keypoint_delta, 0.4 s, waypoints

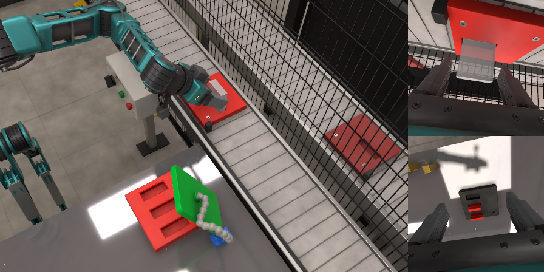R -408 665 192, 0 100 0, 85 0 53, 94. L 48 800 684, 61 70 37, -53 0 85, 76. Camera 872, 3 83 56, 100 -3 0

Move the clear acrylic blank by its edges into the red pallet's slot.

R500500500 L462455476499499500500499501
